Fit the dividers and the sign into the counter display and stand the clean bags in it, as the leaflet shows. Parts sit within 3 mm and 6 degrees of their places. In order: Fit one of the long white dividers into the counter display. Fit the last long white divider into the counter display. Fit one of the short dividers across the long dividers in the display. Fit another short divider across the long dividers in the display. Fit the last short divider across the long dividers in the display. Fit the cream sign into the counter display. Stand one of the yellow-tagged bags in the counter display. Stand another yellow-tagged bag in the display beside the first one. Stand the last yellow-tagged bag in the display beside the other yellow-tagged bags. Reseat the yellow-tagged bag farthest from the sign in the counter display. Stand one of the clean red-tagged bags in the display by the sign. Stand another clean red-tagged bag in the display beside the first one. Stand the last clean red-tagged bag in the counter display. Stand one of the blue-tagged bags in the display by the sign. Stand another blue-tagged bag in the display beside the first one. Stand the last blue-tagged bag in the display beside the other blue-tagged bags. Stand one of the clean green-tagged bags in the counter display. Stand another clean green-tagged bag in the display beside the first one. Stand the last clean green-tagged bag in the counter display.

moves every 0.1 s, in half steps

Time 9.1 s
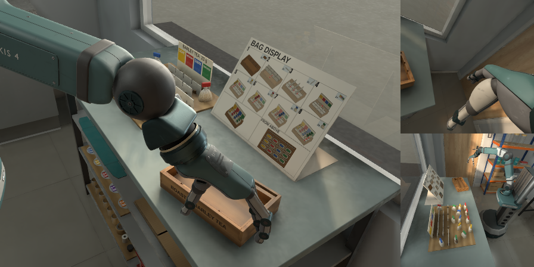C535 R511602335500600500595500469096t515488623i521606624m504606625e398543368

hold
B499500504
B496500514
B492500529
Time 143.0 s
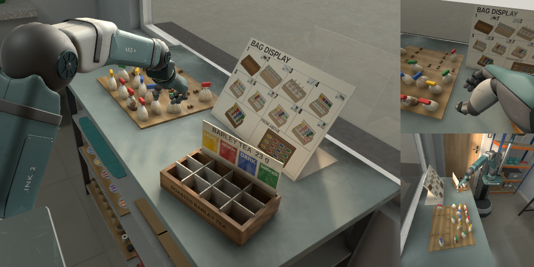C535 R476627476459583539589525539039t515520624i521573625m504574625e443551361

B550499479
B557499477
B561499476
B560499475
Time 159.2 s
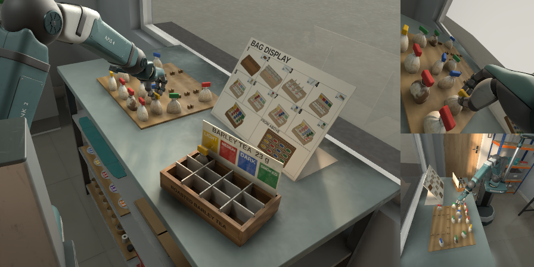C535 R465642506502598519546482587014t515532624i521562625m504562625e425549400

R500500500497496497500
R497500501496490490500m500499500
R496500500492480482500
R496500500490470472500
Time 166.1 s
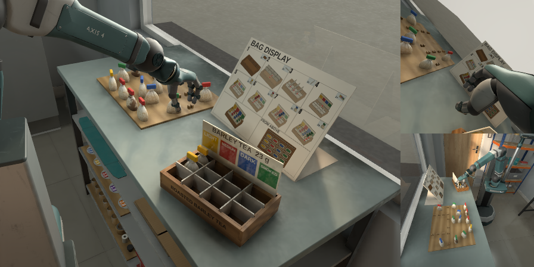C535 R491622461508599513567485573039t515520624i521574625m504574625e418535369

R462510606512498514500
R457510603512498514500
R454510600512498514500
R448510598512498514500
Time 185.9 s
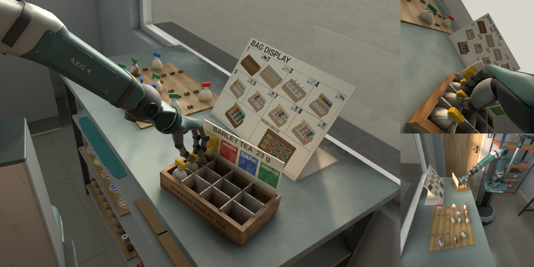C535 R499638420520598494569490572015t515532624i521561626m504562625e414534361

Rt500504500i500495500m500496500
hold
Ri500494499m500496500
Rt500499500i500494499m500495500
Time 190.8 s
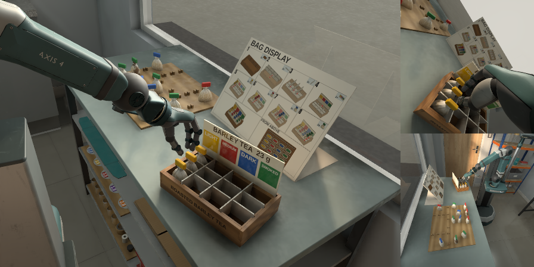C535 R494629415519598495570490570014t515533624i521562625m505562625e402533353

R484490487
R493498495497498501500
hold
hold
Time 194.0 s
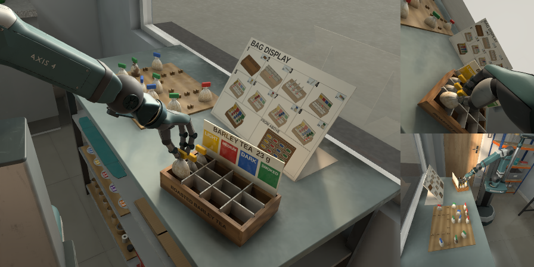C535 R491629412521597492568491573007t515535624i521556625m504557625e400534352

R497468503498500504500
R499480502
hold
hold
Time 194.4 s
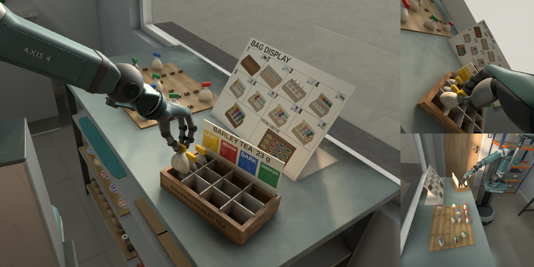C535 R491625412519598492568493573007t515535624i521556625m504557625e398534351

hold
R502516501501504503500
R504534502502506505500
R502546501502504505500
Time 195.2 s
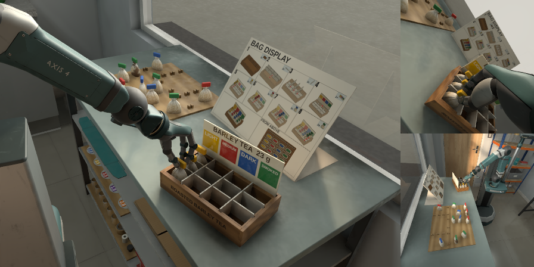C535 R491638413516598492571494570007t515534624i521556625m504557625e407533356

Rt500499500i500501500m500501500
R500504500t500497500i500503500m500504500
Rt500495500i500505500m500505500
hold
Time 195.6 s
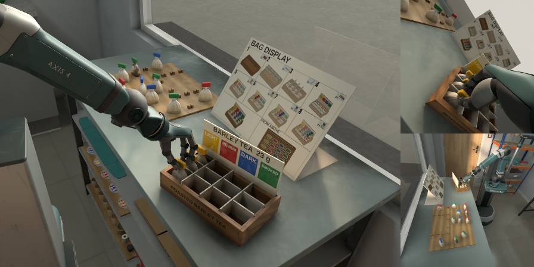C535 R491639413516598492571494570015t515531625i521559626m504561625e407533356

Rt500498500i500505500m500503500
Rm500502500
hold
hold
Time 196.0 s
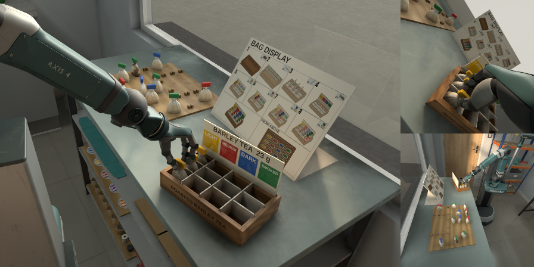C535 R491639413516598492571494570019t515529624i521563625m504563625e407533356

Ri500501500
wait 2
R497482503501498498500t500490500i500510500m500510500
R489466511501494498500
R479468530500486494500m500509500
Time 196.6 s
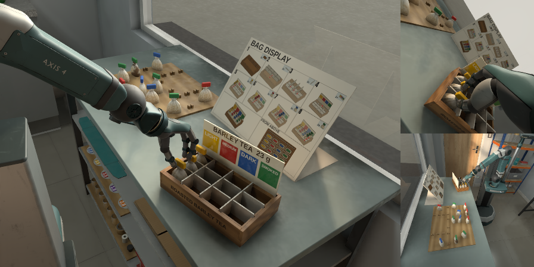C535 R491636413517598493570493571028t515525625i521568625m504568625e404533354

R474484552501476487500
R484494576502472484500
R494498593502472484500
R509500603502474486500
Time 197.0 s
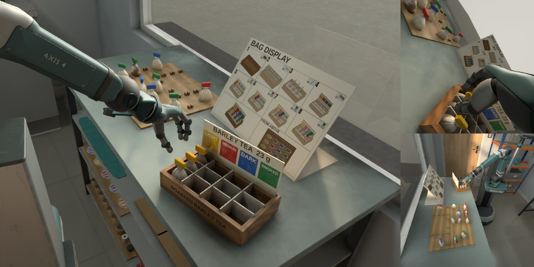C535 R488633428528596498554486583039t515520624i521574625m504574625e407533356

R520500608503476488500
R521500611503480488500
R517498611505480489500
R512498611505480489500
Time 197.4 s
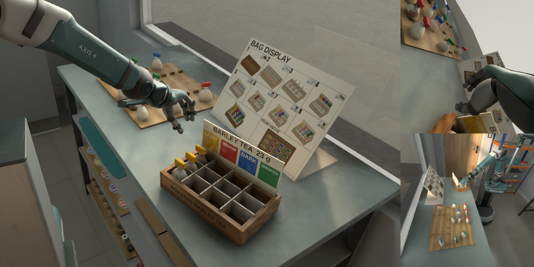C535 R493632451537593504539481590039t515520624i521574625m504574625e418535369

R510498612505480489500
R508500612505482489500
R506500611505482489500
R508500612504484491500
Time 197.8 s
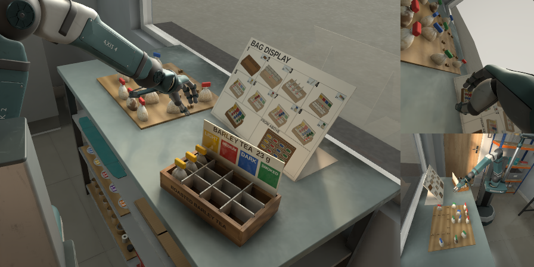C535 R496632474543590511524477594039t515520624i521574625m504574625e426540382

R512500611504486491500
R517500611506488492500
R517500611505490493500
R516500608503490493500
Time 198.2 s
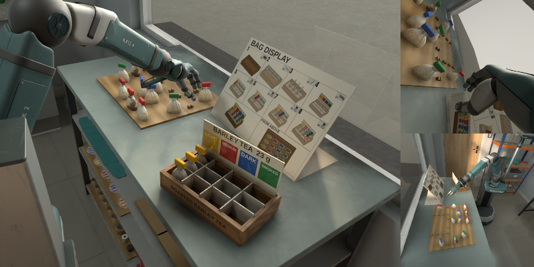C535 R499632498546587517515474595039t515520624i521574625m504574625e432549396

R513500609503490493500
R511500609505490493500
R507500603505490493500
R505500582
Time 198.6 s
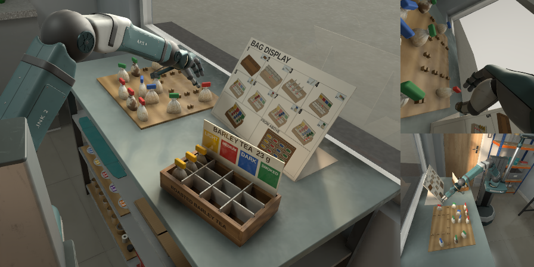C535 R502632520549585521507472596039t515520624i521574625m504574625e437561410

R502500557503496497500
R500500530
R498500510501498498500
hold
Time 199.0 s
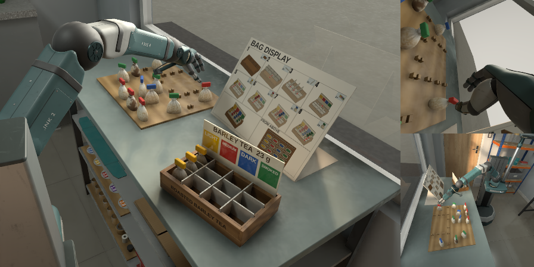C535 R503632528550584523504471596039t515520624i521574625m504574625e438567414

hold
R509510504501502503500
R518522508502506505500
R525536513503508508500
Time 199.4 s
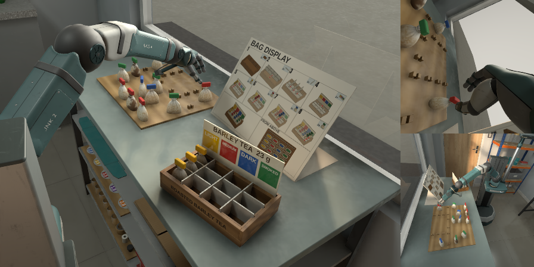C535 R504634529548584523506471595039t515520624i521574625m504574625e439569416

R528544516503508508500
R523538512
R517528507t500507500i500494500m500495500
R507512503500500500500t500512500i500488500m500489500
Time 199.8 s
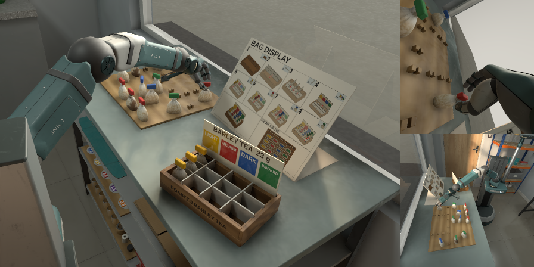C535 R509642531546586522511470595037t515521624i521573625m504573625e443576419

R502504501m500489500
Rt501505499i500498499m500499500
Rt500503500i500498500m500497500
Rt500502499i500497499m500499499
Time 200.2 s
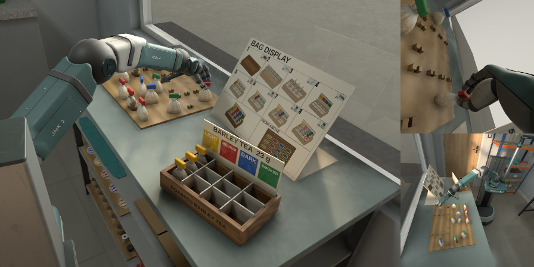C535 R509642532546586522511470595019t515531624i521564625m504566625e443577419

Rt500505499i500494499m500496499
Ri500495499
R500500500501502503500
R502498501501504507500t500502499
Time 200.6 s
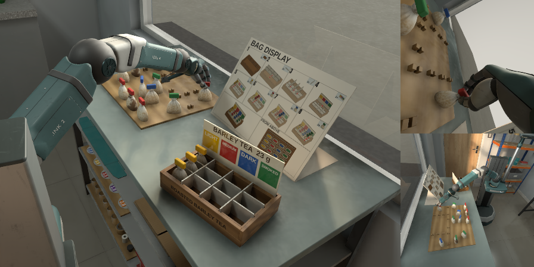C535 R509642532546586522512470595011t515534623i521559624m504562624e443577419

R502498501504508512500t500502499i500498500m500499500
R504498500508516523500
R504496500511522531500
R504498500514524534500t500502500m500499500
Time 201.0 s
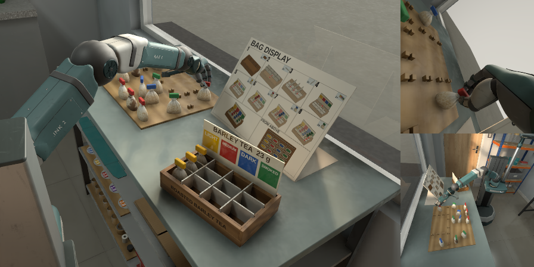C535 R509642532534591522527468591010t515535623i521558625m504562624e444578420

R504498500516524530500
R503498499512518522500
R502498501507512514500t501503499i499498499m500499500
R500500500503506508500
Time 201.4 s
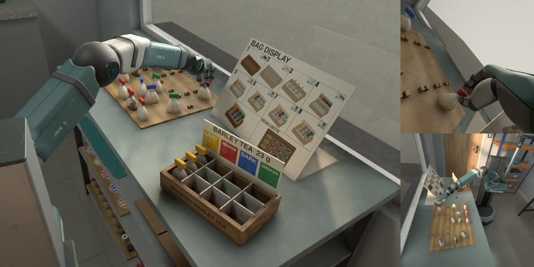C535 R510642532521594527544467583010t515535623i521558625m504561624e445579419

R500500500
Rm500499500
hold
hold
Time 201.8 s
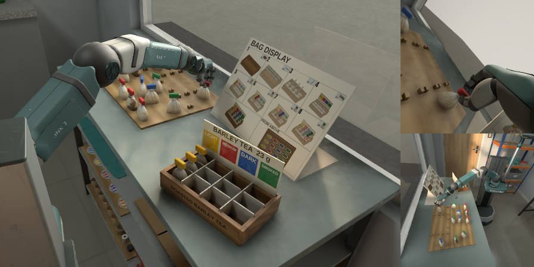C535 R510642532520594527546467583009t515535623i521558624m504561625e445579419

R500482500t500502500
R499464497
R501446487
R506440474500502500500
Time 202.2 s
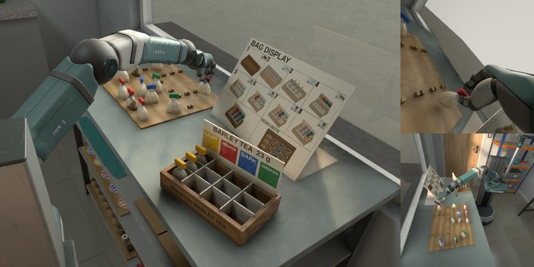C535 R510635531520594527546467583009t515535623i521558624m504561625e444575418

R512450446499506502500t500503499i500497500m500499500
R513464421499510502500
R514472408501510503500
R513474406499510502500t500504499i500497499
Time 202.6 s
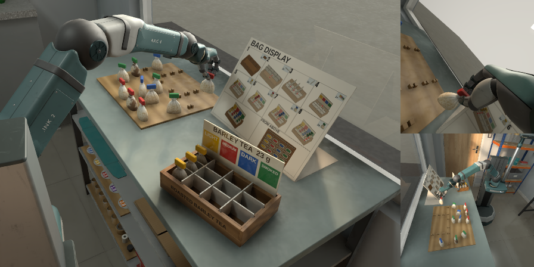C535 R512626516521594526551467580009t515535623i521557625m504560625e442562408

R511476405499510502500m500499500
R510474404499510502500
R506476407499510502500t501504499
R504476413499510502500m500498499
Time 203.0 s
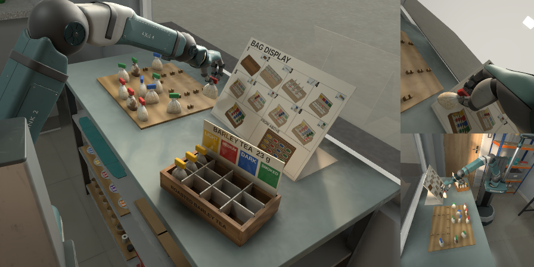C535 R514621496522594525557467575009t515535623i521557625m504560625e437550395

R502482432499508502500
R504488454499506502500
R503496477
hold
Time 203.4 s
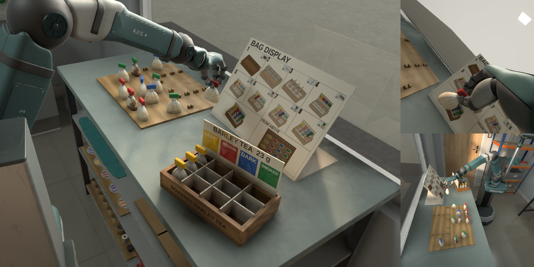C535 R514618486523594524560467573009t515535623i521557625m504560625e434545388

hold
hold
B496500502
B485500508
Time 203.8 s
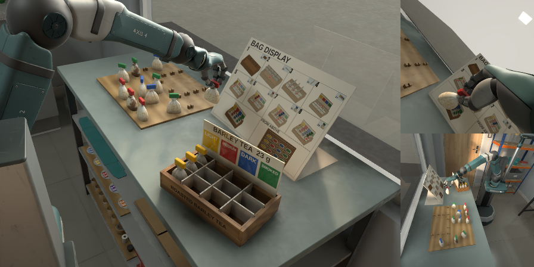C535 R514618485523595523560468573009t515535623i521557625m504560625e434545387

B470499518
B457499529
R498498499 B448498534
B444498535
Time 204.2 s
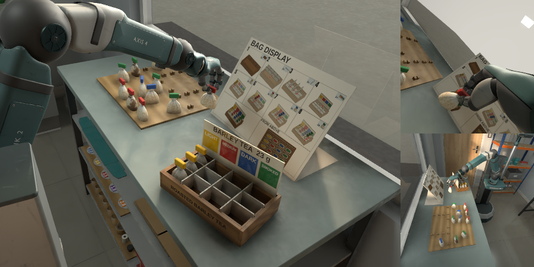C535 R511618475521595525554468577009t515535623i521557625m504560625e438545374

B446498533
B452498528
B464499521
R499500502 B479499512
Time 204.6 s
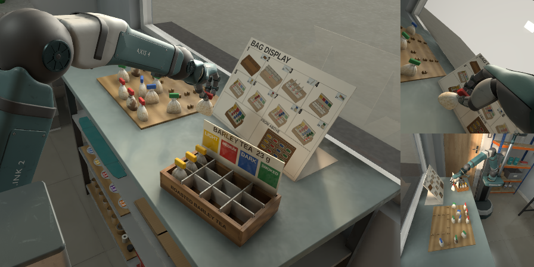C535 R509618465519595527549467581009t515535623i521557625m504560625e444545357

Ri500497499m500499500
hold
R500500500
hold
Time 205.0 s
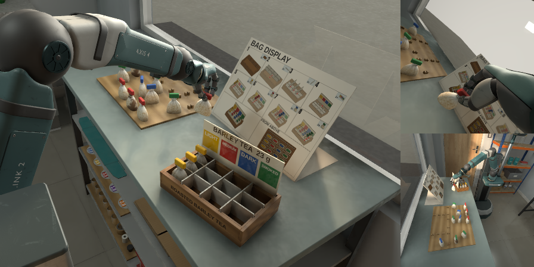C535 R508618465519595527548468581009t515535623i521557625m504560625e444545356

hold
hold
hold
R507492483500502500500 B500500500
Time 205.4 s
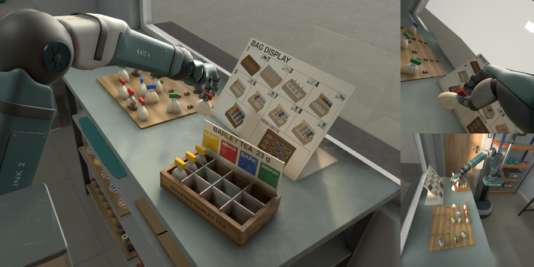C535 R508618465519595527548468581009t515535623i521557625m504560625e444545356

R513482464500506500500
R519470439500508500500
R524462421500512500500
R525456413500512500500
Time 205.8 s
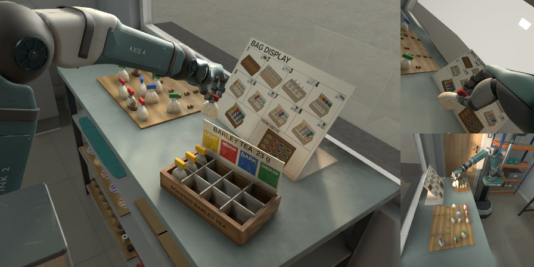C535 R513611451521594526554467577009t515535623i521557625m504560625e441541347

R524456410500514500500
R521456407497514501500
R518456406497514501500
R516454405498514499500
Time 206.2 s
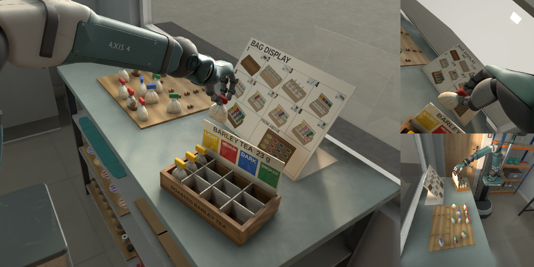C535 R516602431523594524562467572009t515535623i521557625m504560625e434536334

R513458406498514499500
R508478408497514501500
R506506418499514502500
R505550446
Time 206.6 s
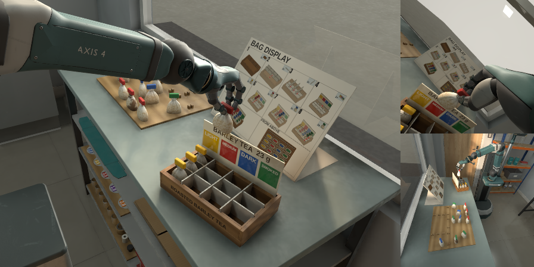C535 R517600414525594522568467565009t515535623i521557625m504560625e426534324

R503586477
R504600495498500499500
R503596497
R501574498
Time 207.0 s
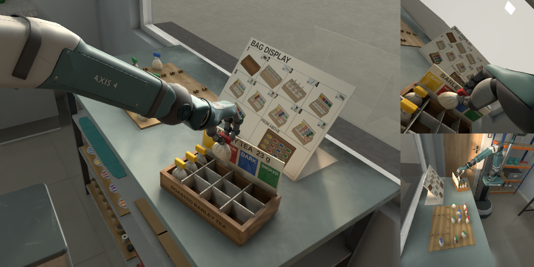C535 R518620412525595521568468565009t515535623i521557625m504560625e431534328

R500550500
R498524499
R499508497
R500500500
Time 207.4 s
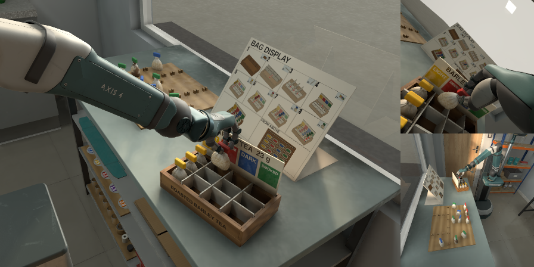C535 R518625412525595521568468565009t515535623i521557625m504560625e433535330

hold
hold
hold
R496516498502502501500
R494536500504502500500
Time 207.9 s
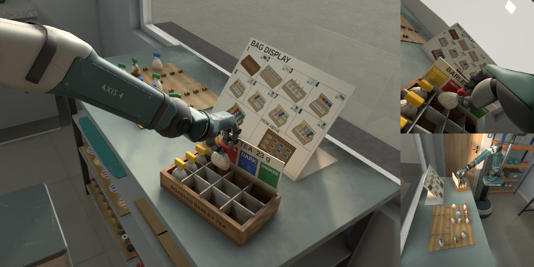C535 R518626412525595521569468565009t515535623i521557625m504560625e434535331

R496548500504502500500
R498550499
R499544497
R500536496t500503499i500498499m500499500
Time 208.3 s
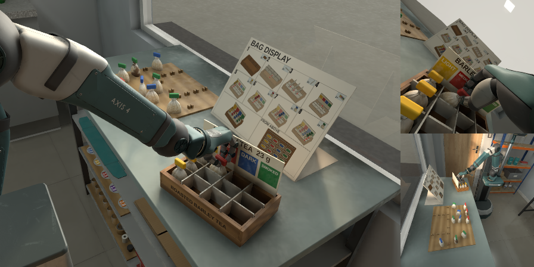C535 R517636412525594523569466564009t515535623i521557625m504560625e438537335

R501518498t500501500i500499500m500499500
R501506498t500499500i500501500m500501500
Rt500497500i500503500m500503500
hold
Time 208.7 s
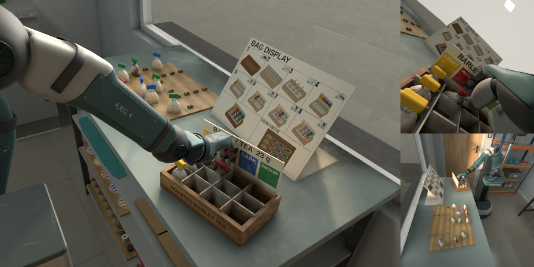C535 R517639411525594522569466564011t515533624i521558625m504561625e440537336

hold
Ri500503500m500502500
Rt500499501i500503501
Rt500498501
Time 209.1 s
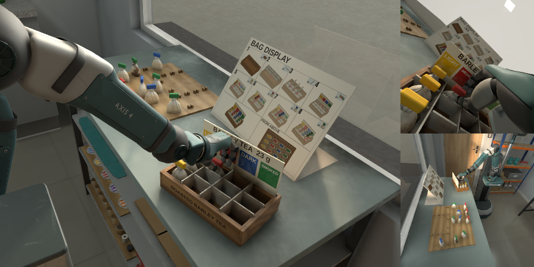C535 R517639411525594522569466564016t515532624i521562625m504563625e440537336

Ri500502500
Ri500501500
hold
R500496500t500494500i500506500m500506500
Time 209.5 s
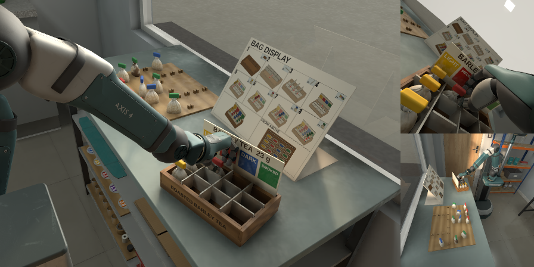C535 R517639411525594522569466564018t515530624i521564625m504564625e440537336

R497482497t500490500i500510500m500510500
R494464493
R492448494
R488442504501500503500
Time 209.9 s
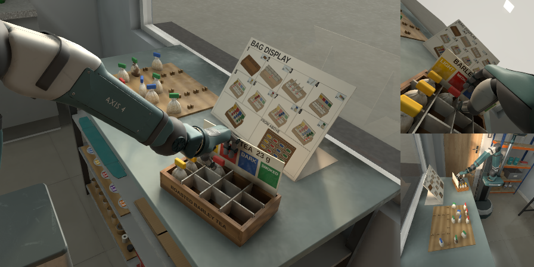C535 R516632410525594523569466564037t515521624i521573625m504573625e435535332

R461460527506496507500
R432484548510492508500
R419500559511490511500
R418504566512488514500
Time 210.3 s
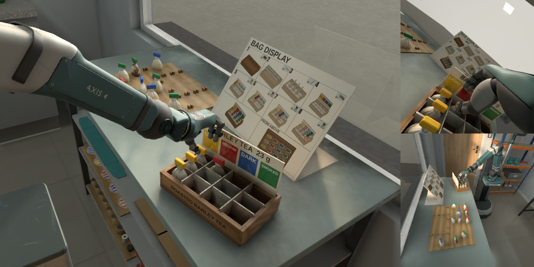C535 R504626419519594529568466565038t515520624i521574625m504574625e430534329

R430508579512488514500
R444508592510490513500
R452506599508490512500
R451504601509490510500
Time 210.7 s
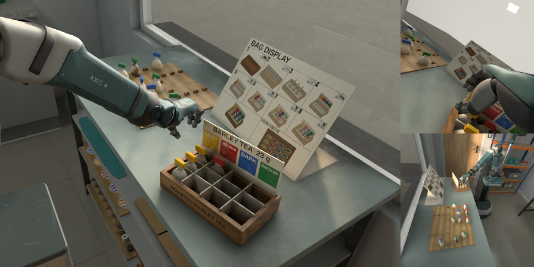C535 R492628437507593536566468568038t515520624i521574625m504574625e433536337

R450504600509490510500
R448506598508490512500
R443506595508492512500
R440504592508492512500
